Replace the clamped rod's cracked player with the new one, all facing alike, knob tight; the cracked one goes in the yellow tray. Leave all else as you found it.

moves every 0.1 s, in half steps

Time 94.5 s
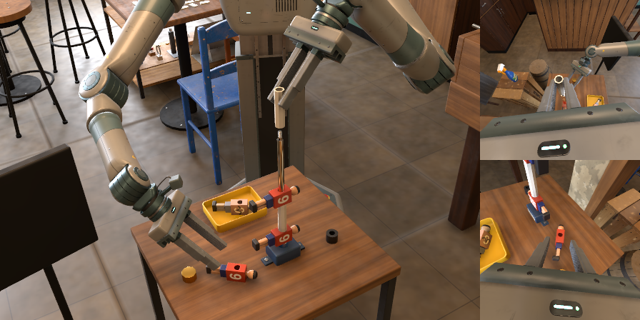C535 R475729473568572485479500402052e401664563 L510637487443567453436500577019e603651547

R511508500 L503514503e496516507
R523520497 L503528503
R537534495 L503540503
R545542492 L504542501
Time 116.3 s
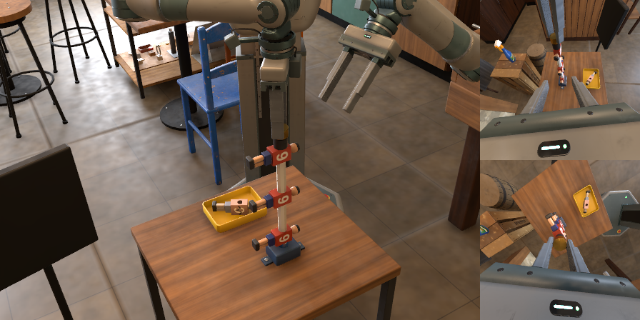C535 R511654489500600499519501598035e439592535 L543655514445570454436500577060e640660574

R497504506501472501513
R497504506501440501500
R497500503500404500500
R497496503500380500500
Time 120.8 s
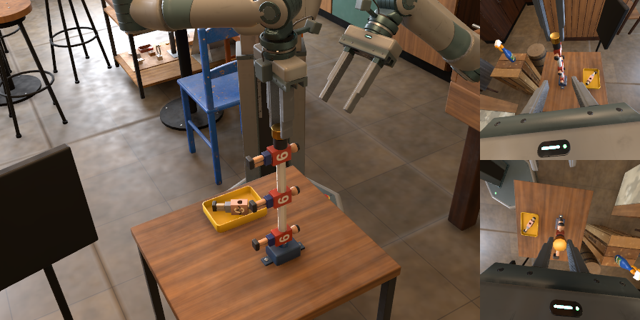C535 R512654489500600500536500407035e440598534 L543655514445570454436500577060e640660574

R491498503499644501500
R490498504499644501500
R491498506499644501500
R491498506500644500500
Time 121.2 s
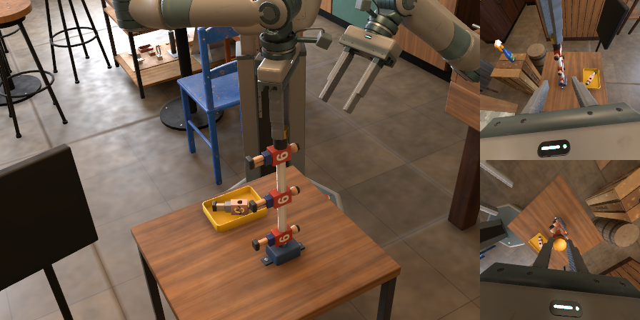C535 R512654488500600500458500409035e439597534 L543655514445570454436500577060e640660574

R491500506500644500500
R491500508500644500500
R491500508501644501500
R491500508501644501500
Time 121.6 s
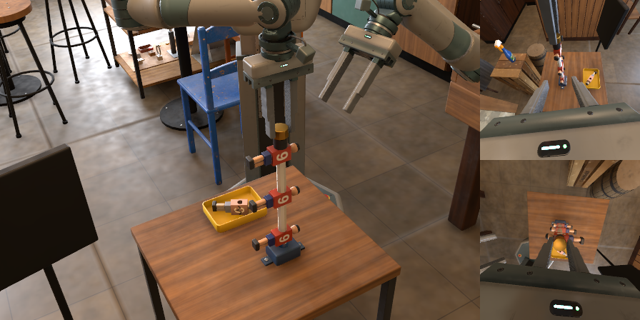C535 R512654488501600499406500467035e439596534 L543655514445570454436500577060e640660574

R494500508503644500500
R494500508503644500500
R496500510503644500500
R497500508501644499500
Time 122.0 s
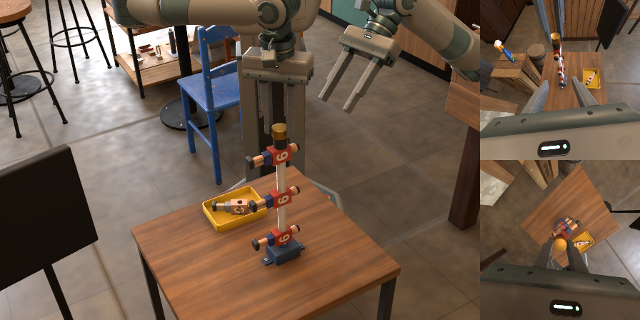C535 R511654488500600499411500545035e439595534 L543655514445570454436500577060e640660574

R497500508501644499500
R497500508501644499500e504488501
R499500507501640499500
R499500507501628499500
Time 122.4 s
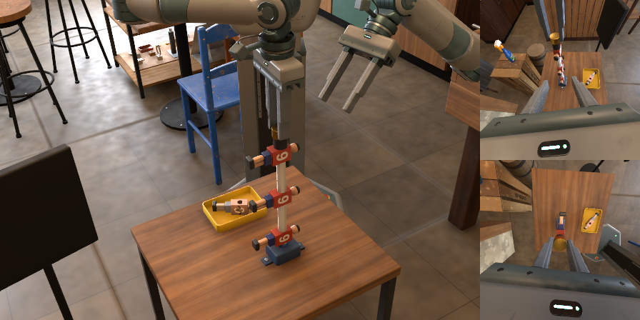C535 R511654488500600500470500595035e439593535 L543655514445570454436500577060e640660574

R500500506500608500500
R500500506500572500500
hold
hold
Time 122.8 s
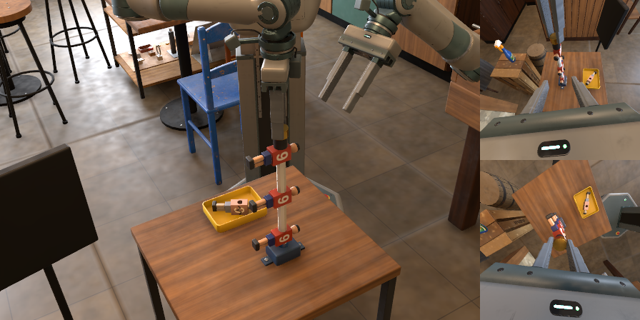C535 R511655489500600500518500598035e439592535 L543655514445570454436500577060e640660574

hold
hold
hold
R500498503500472500513
R500498503500440500500
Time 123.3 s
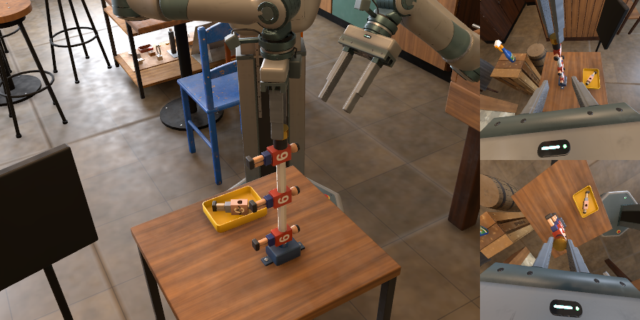C535 R511655489500600500517500599040e439592535 L543655514445570454436500577060e640660574

R500498503500402500500
R499498504500378500500
R497498503500364500500
R497498503500360500500
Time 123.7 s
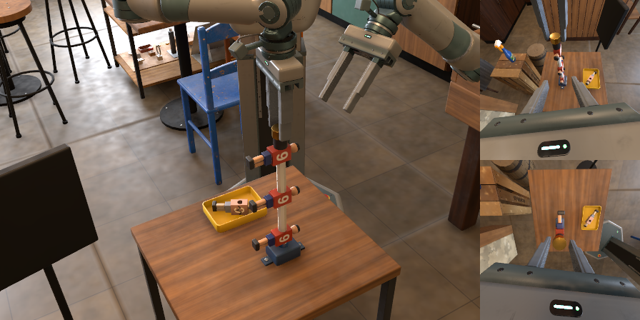C535 R511654489500600500458500591048e439593534 L543655514445570454436500577060e640660574

R497498503500358500500
R499498501500358500500
R499498501500356500500
R497498503500356500500
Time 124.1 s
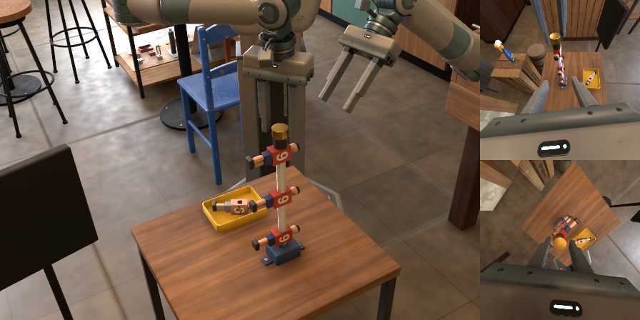C535 R511654489500600500406500534048e439595534 L543655514445570454436500577060e640660574

R497498503500356500500
R497498503500358500500
R497498503500358500500
R499498504500358500500
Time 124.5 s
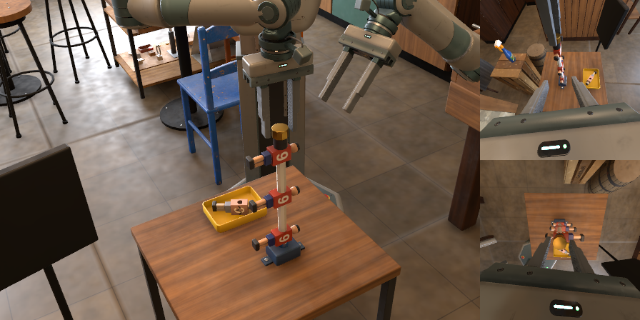C535 R511654489500600500410500456048e439596534 L543655514445570454436500577060e640660574

R499498504500356500500
R499498501500356500500
R499498501500356500500
R499498501500358500500
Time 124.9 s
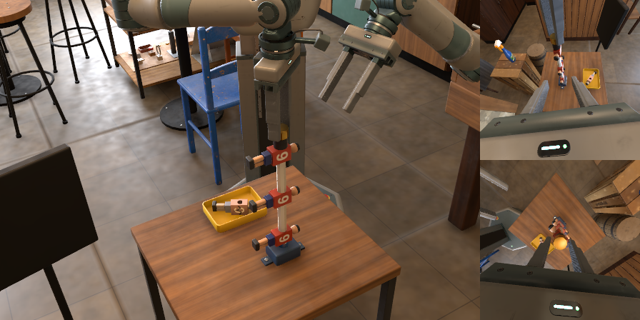C535 R511654489500600500469500405048e439597534 L543655514445570454436500577060e640660574

R497498503500358500500
R497498503500358500500
R497498503500356500500
R497498503500356500500
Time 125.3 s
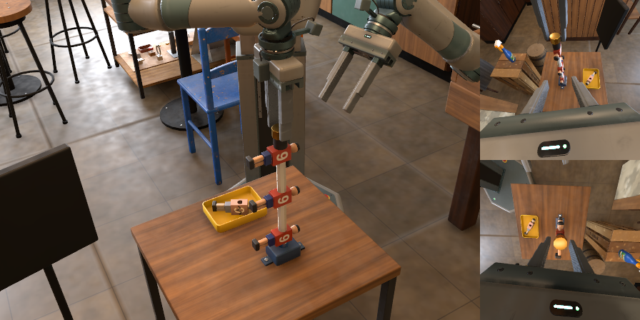C535 R511654489500600500546500411048e439598534 L543655514445570454436500577060e640660574

R499498504500356500500
R499498504500356500500
R497498503500358500500
R499498501500360500500
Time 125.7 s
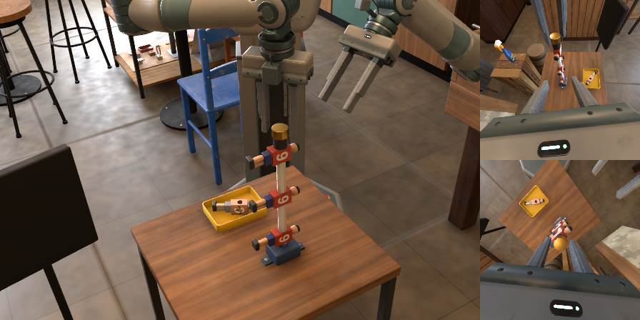C535 R511654489500600500596500472048e439599534 L543655514445570454436500577060e640660574

R499498501499372501500
R499498501499392501500
R497498503499428501500
hold
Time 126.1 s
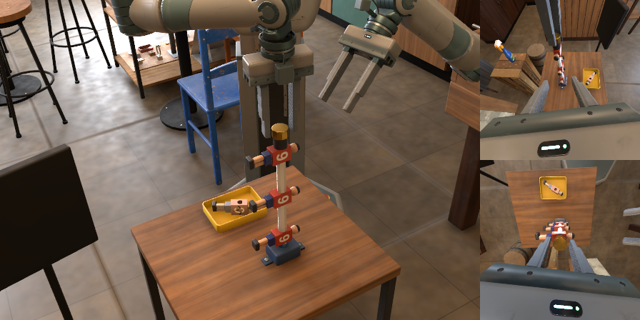C535 R511654489500600500594500534048e439600534 L543655514445570454436500577060e640660574

R497498503500486500500
hold
hold
hold
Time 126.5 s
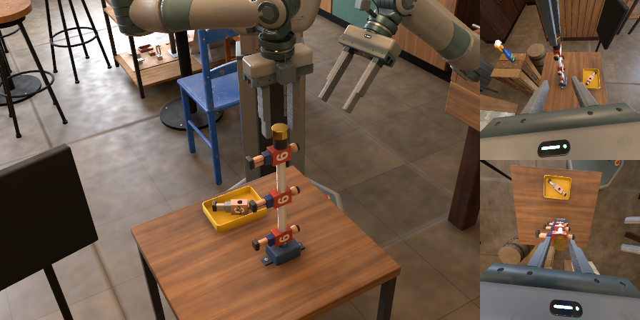C535 R511654489500600500592500540048e439600534 L543655514445570454436500577060e640660574

R499498504500530500460
R499498504500560500460
R497498503500598500460
R497498503500620500490
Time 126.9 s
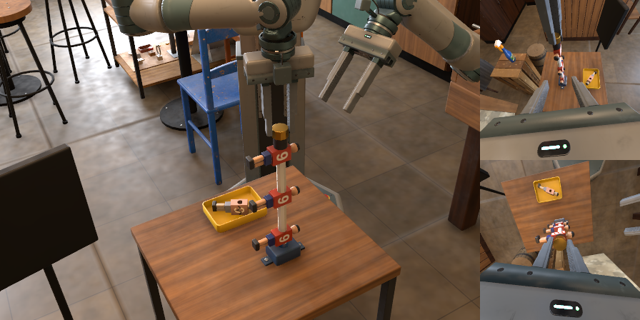C535 R511654489500600500600500507035e440599534 L543655514445570454436500577060e640660574

R497498503500636500490
R496498501500642500490
R496498501500644500500
R496498501500644500500
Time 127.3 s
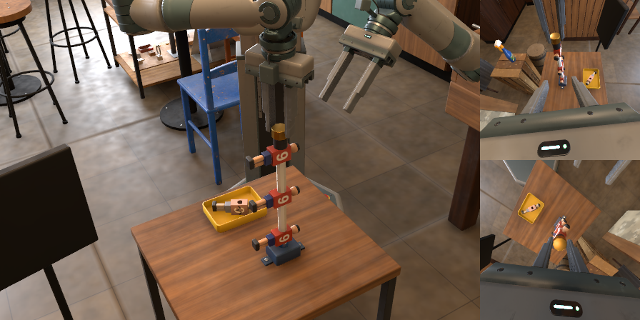C535 R512655489500600500576500435035e440599534 L543655514445570454436500577060e640660574

R494498503500642500500
R494498503500642500500
R494498503500644500500
R494498503500644500500
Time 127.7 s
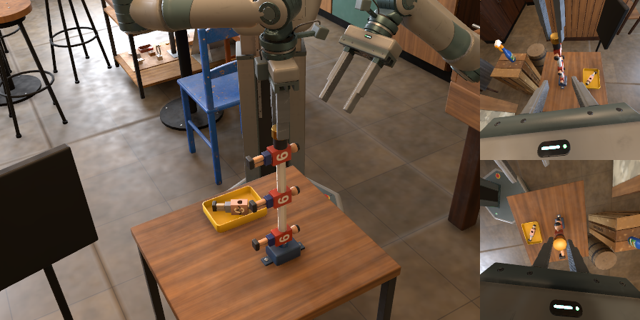C535 R512655489500600500506500400035e440598534 L543655514445570454436500577060e640660574

R494498503500644500500e501490501
R494498506500644500500
R494498506500644500500
R494498506500644500500
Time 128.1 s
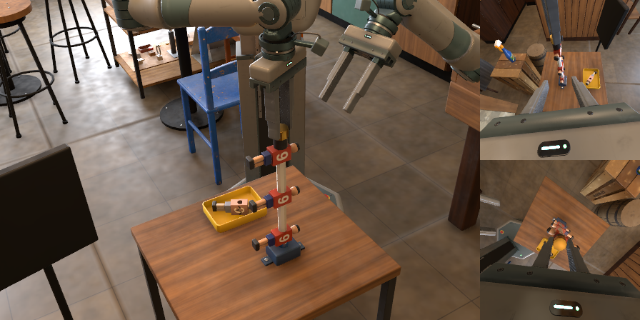C535 R512655488500600500433500426035e439597534 L543655514445570454436500577060e640660574

R494498506500642500500
R494498506500642500500
R494498506500642500500
R496498507500644500500
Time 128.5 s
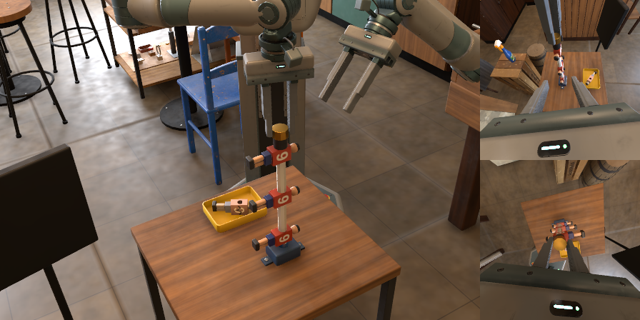C535 R511655488500600499400500496035e439596534 L543655514445570454436500577060e640660574

R496498507500644500500
R496498507500644500500
R497498506501644499500
R497498506501644499500
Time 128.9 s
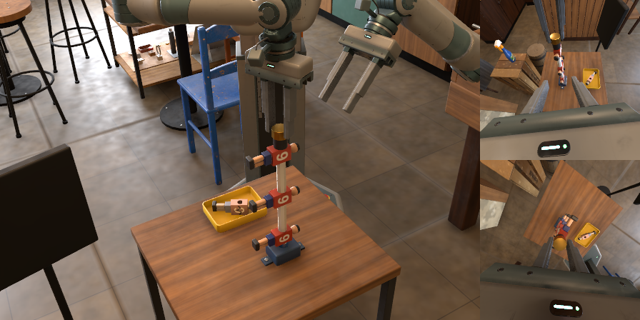C535 R511655488500600500428500570035e439594534 L543655514445570454436500577060e640660574

R497498506501642499500
R497498506500640500500
R497498506500628500500
R497498506500608500500
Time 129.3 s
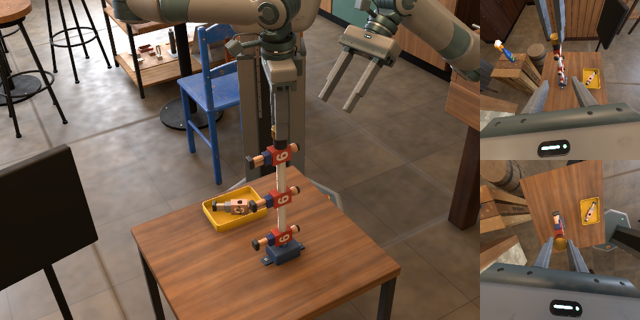C535 R511655489500600500496500600035e439593534 L543655514445570454436500577060e640660574

R499498504500572500500
hold
hold
hold
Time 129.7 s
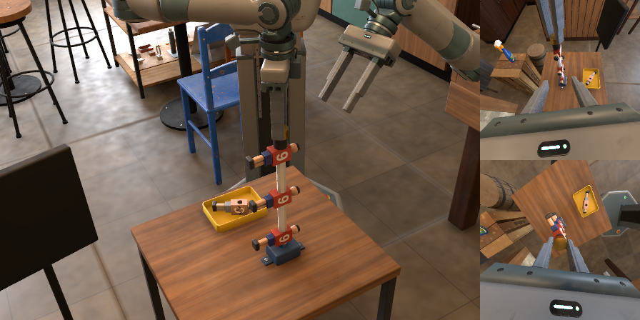C535 R511655489500600500519500598035e439593535 L543655514445570454436500577060e640660574

hold
hold
R499498504500472500513
R499498504500440500500
R497498503500402500500
